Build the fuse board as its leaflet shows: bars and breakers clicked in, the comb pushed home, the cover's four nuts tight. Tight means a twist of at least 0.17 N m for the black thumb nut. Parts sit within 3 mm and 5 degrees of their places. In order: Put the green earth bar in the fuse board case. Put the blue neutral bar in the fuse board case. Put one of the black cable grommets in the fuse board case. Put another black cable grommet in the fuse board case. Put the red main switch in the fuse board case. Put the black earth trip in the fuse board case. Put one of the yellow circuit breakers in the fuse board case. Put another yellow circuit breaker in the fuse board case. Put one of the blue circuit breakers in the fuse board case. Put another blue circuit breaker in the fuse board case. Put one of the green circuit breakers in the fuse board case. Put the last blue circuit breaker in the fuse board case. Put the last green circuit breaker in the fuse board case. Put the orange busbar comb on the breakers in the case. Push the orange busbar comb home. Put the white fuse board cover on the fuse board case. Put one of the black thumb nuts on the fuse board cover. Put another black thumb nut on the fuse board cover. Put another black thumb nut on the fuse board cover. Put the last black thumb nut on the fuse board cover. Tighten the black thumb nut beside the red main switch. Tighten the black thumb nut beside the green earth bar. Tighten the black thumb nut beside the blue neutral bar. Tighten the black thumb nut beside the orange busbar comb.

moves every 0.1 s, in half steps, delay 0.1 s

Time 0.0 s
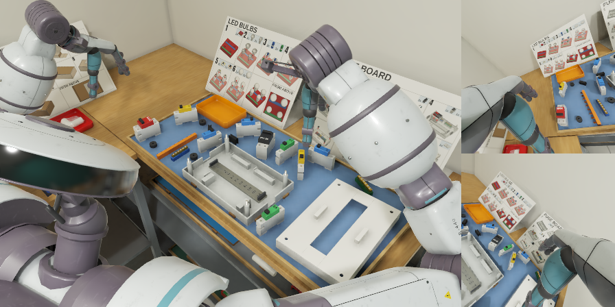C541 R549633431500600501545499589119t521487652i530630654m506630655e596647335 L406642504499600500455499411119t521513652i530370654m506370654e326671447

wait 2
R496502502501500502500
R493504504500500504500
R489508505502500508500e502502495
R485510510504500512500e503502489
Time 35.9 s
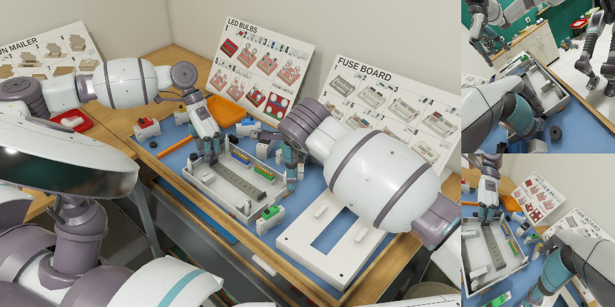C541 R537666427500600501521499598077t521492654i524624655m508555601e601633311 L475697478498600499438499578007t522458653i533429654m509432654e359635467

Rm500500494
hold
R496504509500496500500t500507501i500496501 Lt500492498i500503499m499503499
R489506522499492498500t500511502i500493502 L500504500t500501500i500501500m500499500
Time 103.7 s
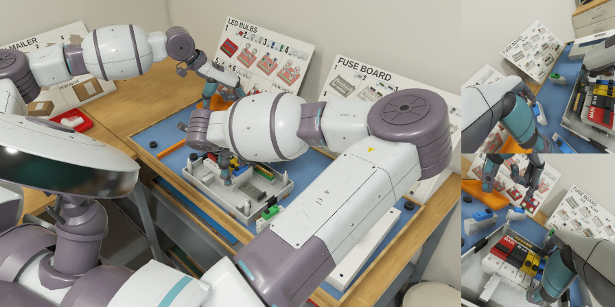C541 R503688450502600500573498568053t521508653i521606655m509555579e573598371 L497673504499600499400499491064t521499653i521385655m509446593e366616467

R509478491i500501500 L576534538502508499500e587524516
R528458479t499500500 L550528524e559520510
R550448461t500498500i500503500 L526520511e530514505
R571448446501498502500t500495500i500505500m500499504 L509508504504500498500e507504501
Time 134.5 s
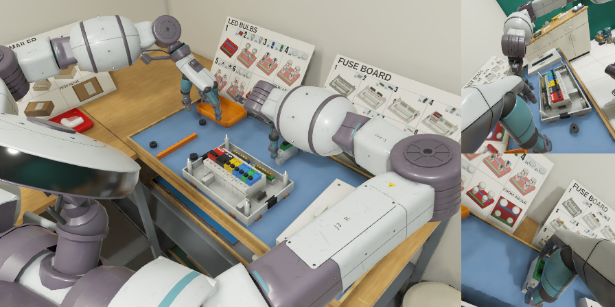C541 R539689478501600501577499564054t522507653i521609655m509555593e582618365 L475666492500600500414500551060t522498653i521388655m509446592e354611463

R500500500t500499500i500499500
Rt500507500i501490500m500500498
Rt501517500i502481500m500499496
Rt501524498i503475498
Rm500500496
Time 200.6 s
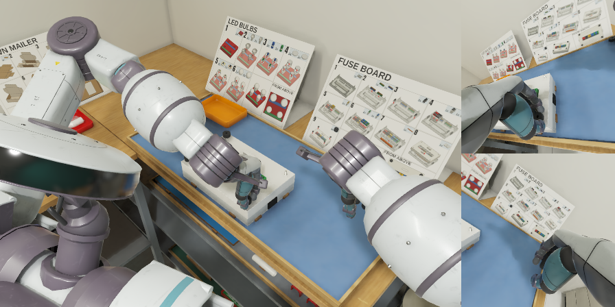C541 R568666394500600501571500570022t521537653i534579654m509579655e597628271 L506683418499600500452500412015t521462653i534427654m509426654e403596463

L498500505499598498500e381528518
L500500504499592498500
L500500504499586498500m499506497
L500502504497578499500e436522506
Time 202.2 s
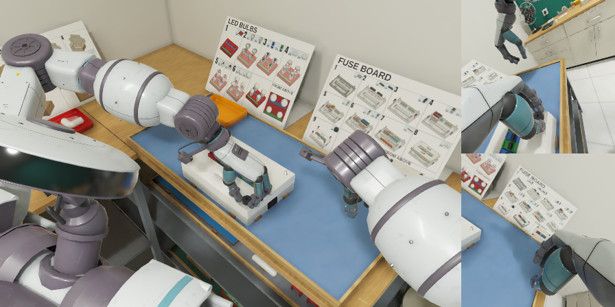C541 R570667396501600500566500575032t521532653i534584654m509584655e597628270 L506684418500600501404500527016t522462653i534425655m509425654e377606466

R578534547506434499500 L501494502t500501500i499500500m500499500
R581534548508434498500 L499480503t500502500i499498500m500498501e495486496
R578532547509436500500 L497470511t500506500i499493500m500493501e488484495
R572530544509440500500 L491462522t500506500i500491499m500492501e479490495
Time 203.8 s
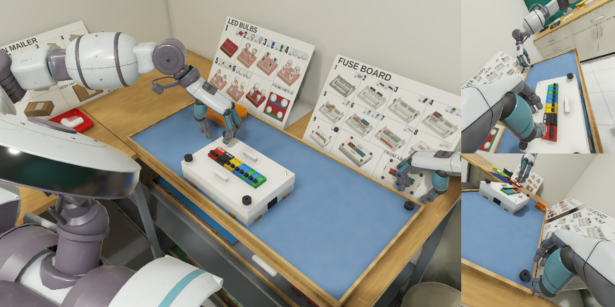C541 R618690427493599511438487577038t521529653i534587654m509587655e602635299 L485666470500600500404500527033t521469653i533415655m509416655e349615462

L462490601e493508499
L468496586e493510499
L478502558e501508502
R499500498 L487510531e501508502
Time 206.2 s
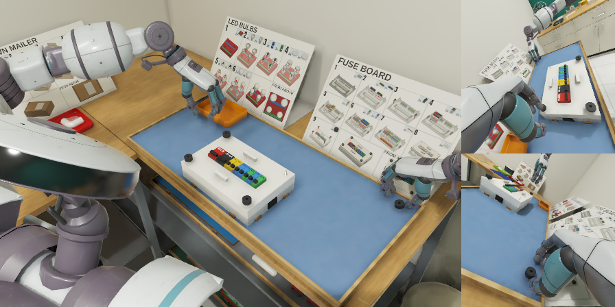C541 R610697429494599511437488577039t521528653i534587654m509587655e602636299 L475666492500600500404500527032t521469653i533415655m509416655e348617462

R492504502
hold
Rt503503500 L500500500
Rt504503500
Rt504504500
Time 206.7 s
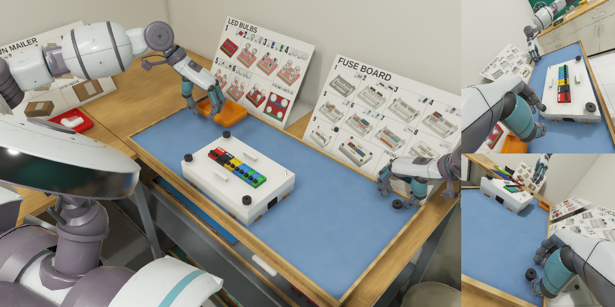C541 R608697429494599511437488577041t519526653i534587654m509587655e602635299 L475666492500600500404500527032t521469653i533415655m509416655e348617462

R499504498498502501500t504504500
R498504496497504499500t504504500
R498504492495508496500t504503500
R500504487493510495500t505503500
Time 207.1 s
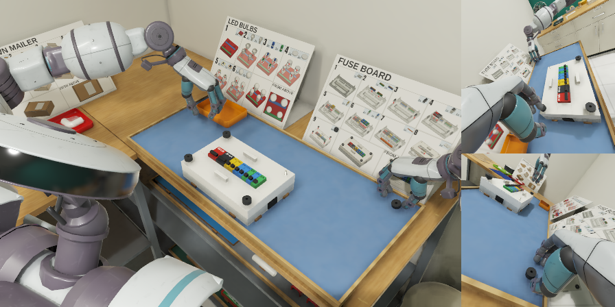C541 R608697429495599509438489578038t520529653i534587654m509587655e602635298 L475666492500600500404500527032t521469653i533415655m509416655e348617462

R499502485493510495500
R500502487493510495500t502499501
R499502489493508495500
R501500493494506496500t499500500i500499500m500498500
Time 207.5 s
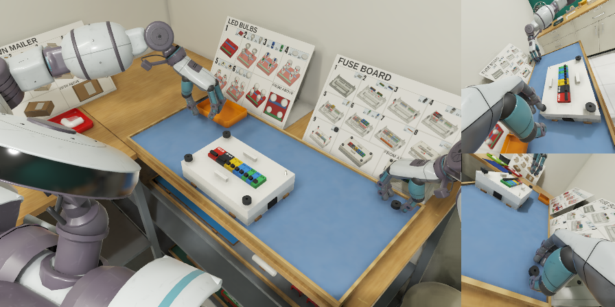C541 R608697426499600504444496582035t524532653i534587654m509587655e601634296 L475666492500600500404500527032t521469653i533415655m509416655e348617462

R500502496t498503500i500496500m500495500
R500504500t497507500i500492500m500491500
Rt498510500i500490500m500490500
Rt498511500i500489500m500489500
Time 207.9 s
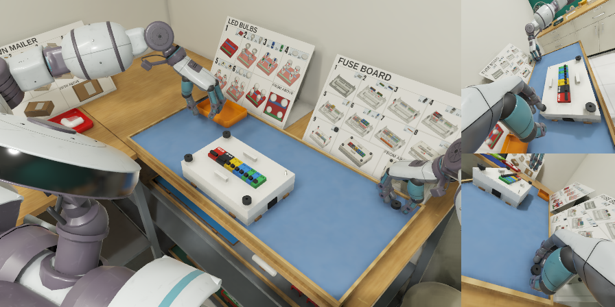C541 R608697424501600501446500584026t523534654i534581654m509580655e601633295 L475666492500600500404500527032t521469653i533415655m509416655e348617462

Rt499506499i500495500m500495500
Rt500505498i500499499m500499499
Rt500512496i499497498m500498498
Rt501518494i498493497m499495497
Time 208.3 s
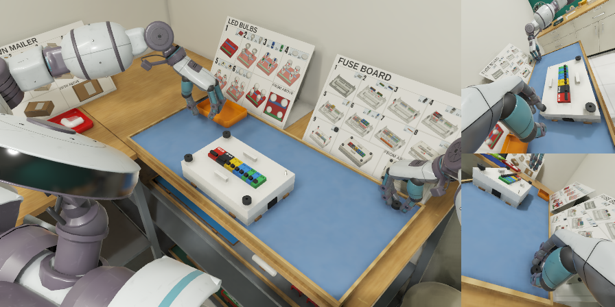C541 R608697424501600501446500584017t522538654i534577655m509574654e601633295 L475666492500600500404500527032t521469653i533415655m509416655e348617462

Rt502519494i498491497m499493497
Rt502517495
R500500500i499490497
R500492500
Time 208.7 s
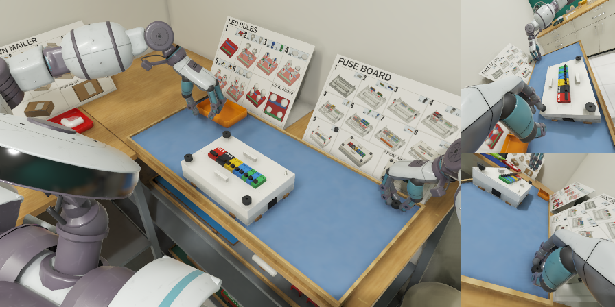C541 R608698424501600501446500584014t521541653i534577654m508573654e601633295 L475666492500600500404500527032t521469653i533415655m509416655e348617462

R498480501
R490462503500498500500
R477450507500494500500m500498499e499480503
R449452515500488500500
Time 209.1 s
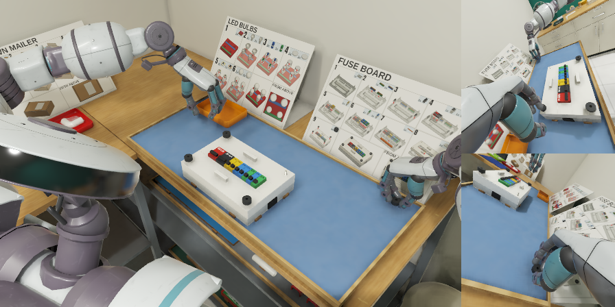C541 R607692425501600501445499583012t520542653i535577654m508570653e601631295 L475666492500600500404500527032t521469653i533415655m509416655e348617462

R422460522500484500500
R398470530500480500500
R389474533500478500500e500482540
R384478533498476501500e500482547
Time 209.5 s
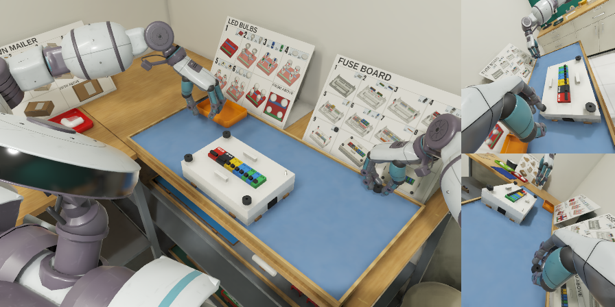C541 R589684430501600502435500576012t521542653i535578654m508571653e601628301 L475666492500600500404500527032t521469653i533415655m509416655e348617462

R381476532498476501500e498482553
R381478532499476503500t504516495i497489496e497486555
R384474533501476502500e494486564
R386478532501476502500e493488564
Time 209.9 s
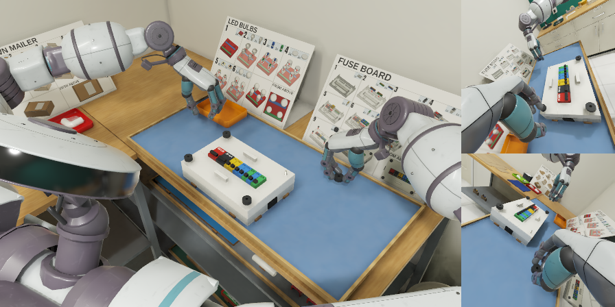C541 R564679436501600501422500563013t522542653i534578654m508571653e601625313 L475666492500600500404500527032t521469653i533415655m509416655e348618462

R387476533501476502500e490484568
R397484528500478500500e487486572
R413496522498482501500e488494560
R443502516499488503500e491500540
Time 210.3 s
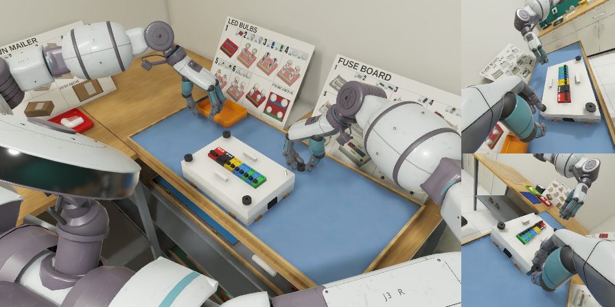C541 R541675443502600501413501549013t522542653i534578654m508571653e598622328 L475666492500600500404500527032t521469653i533415655m509416655e348618462

R471506508501494502500e495498521
R489508501t501515495i498487496m500498499e499504507
Re500502500
hold
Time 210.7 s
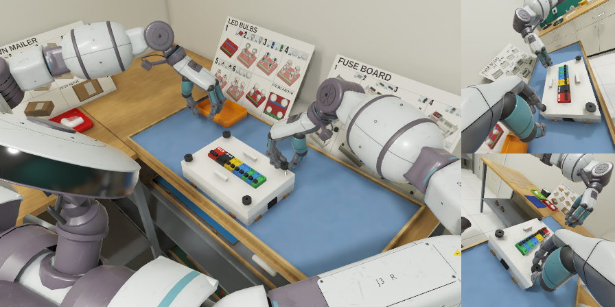C541 R534677444501600501411500545013t522542653i534578654m508572653e598623330 L475666492500600500404500527032t521469653i533415655m509416655e348618462

hold
R502502499501500502500
R505498502
R505502502
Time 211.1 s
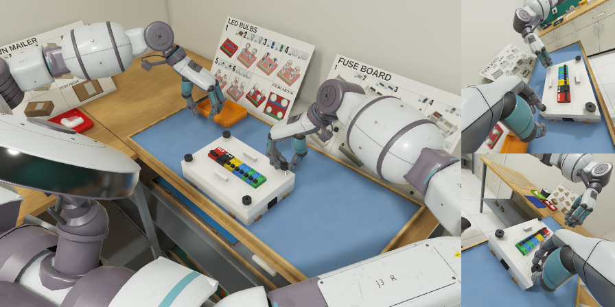C541 R535676444500600502411499545013t522542653i534578654m508572653e598622330 L475666492500600500404500527032t521469653i533415655m509416655e348617462

R501508502
R500514500
R500516500
R500514500
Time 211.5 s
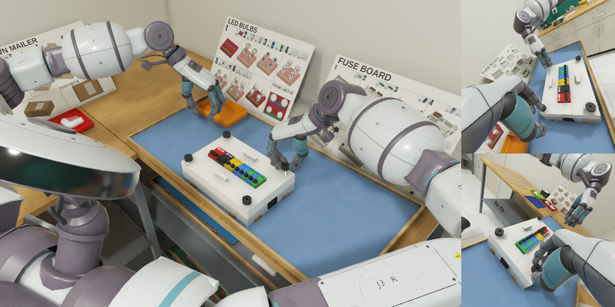C541 R535678445500600502411499545013t522542653i534578654m508572653e598624330 L475666492500600500404500527032t521469653i533415655m509416655e348617462

R500510500
hold
hold
R500504500
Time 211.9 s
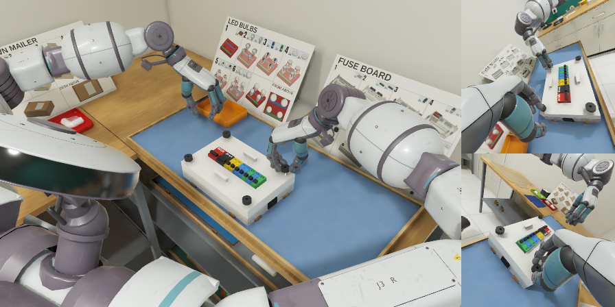C541 R535679445500600502411499545012t522542652i534578654m508572653e598624330 L475666492500600500404500527032t521469653i533415655m509416655e348617462

hold
hold
R500498500
R501494497
hold
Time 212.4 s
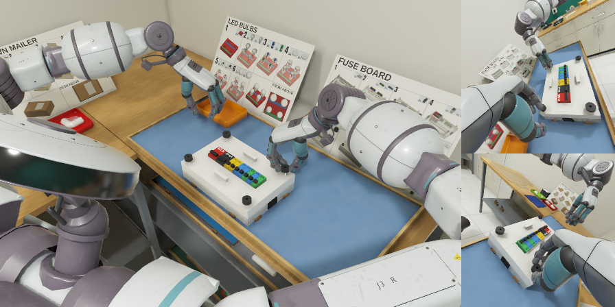C541 R535679445500600502411499545013t522542652i534578654m508572653e598624330 L475666492500600500404500527032t521469653i533415655m509416655e348617462

Ri497486496m501498500
R500502500
R500506500
hold
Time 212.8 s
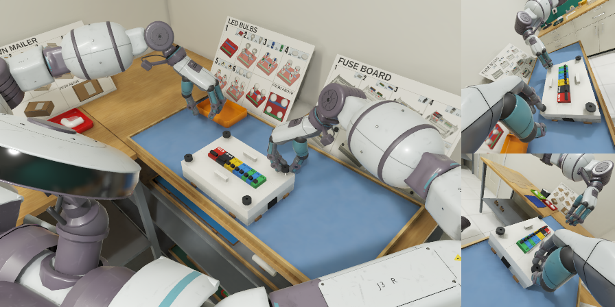C541 R535679444500600502411499545013t522542652i534578655m509572654e598624330 L475666492500600500404500527032t521469653i533415655m509416655e348617462

hold
hold
R501502502
hold
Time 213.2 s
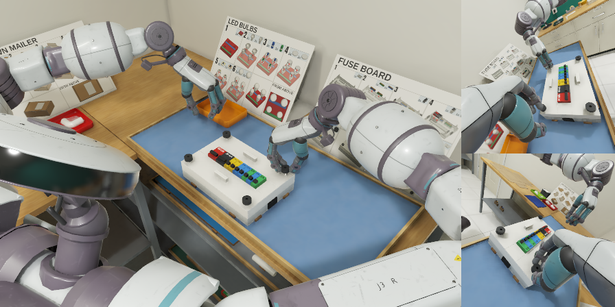C541 R535679444500600502411499545013t522542652i534578655m509572654e598624330 L475666492500600500404500527032t521469653i533415655m509416655e348617462

R499502503
hold
R498502501
hold
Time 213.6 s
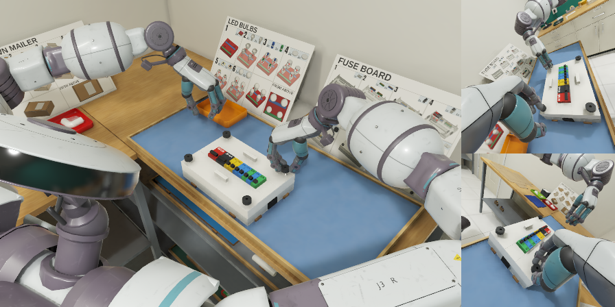C541 R535679445500600502411499545013t522542653i534578655m509572654e598624330 L475666492500600500404500527032t521469653i533415655m509416655e348617462

R499502498t503515496
hold
R501502497
R502502499
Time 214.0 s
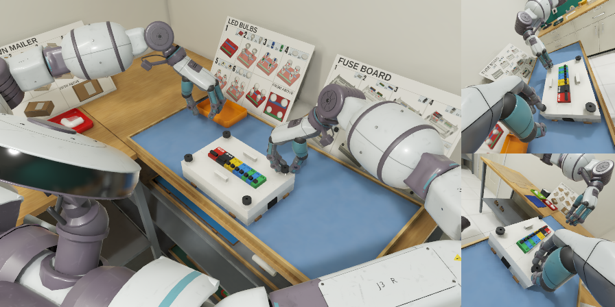C541 R535679444500600502411499545013t522541653i534578655m509572653e598624330 L475666492500600500404500527032t521469653i533415655m509416655e348617462

hold
hold
R500504500
R500508500
R500510500
